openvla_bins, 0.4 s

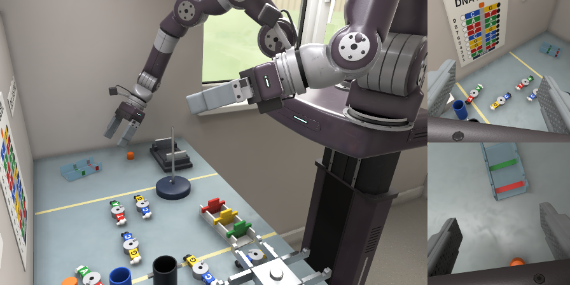R -326 -12 1055, -49 87 -8, -66 -31 68, 90. L -10 -71 518, -91 24 35, 29 -26 92, 94. Base. Camera 537, 4 -91 -42

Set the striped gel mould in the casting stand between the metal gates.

70 148 97 140 114 119 245 128 128 128 128 128 128 255 128 128 128
